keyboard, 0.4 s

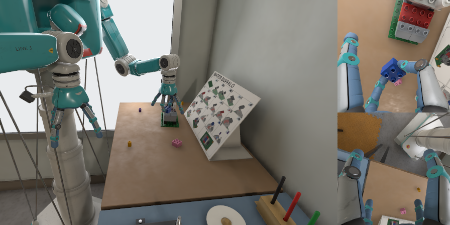R -238 275 448, 0 100 1, 27 -1 96, 126, tips 0 -73 123, 72 0 123, 0 72 123, -72 0 123. L 14 358 813, 1 100 -1, 48 0 88, 25, tips 0 18 122, 81 0 120, 0 -20 122, -78 0 121. Base. Camera 478, 3 42 91, 100 -6 0

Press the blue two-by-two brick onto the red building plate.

R> a1 L> d8 r15 w40 e26 x15 index -1 0 1
